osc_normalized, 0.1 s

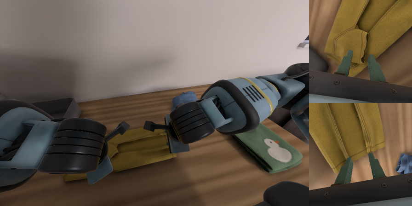R 453 -140 810, 43 -2 -90, 89 -13 43, 37. L 434 98 822, 37 14 -92, -86 -31 -40, 35. Base. Head -16 38. Camera 242 -23 1167, 76 -21 -62, -27 -96 0

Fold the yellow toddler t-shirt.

[-0.028, 0.000, 0.049, 0.025, 0.059, -0.061, 0.30, 0.021, -0.010, 0.055, -0.016, 0.049, -0.059, 0.36, 0.000, 0.000, 0.000, 0.000, 0.000]
